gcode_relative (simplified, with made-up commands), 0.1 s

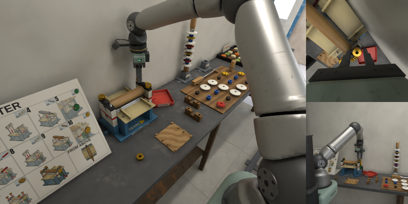R 630 -145 179, 0 0 -100, 81 -59 0, 36. Base. Camera 111 284 569, 55 -56 -62, -70 -72 2

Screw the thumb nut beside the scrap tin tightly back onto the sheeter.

G91 G1 X-0.2 Y0.1 Z0.3 A0.0 B0.0 C12.0 S35.9
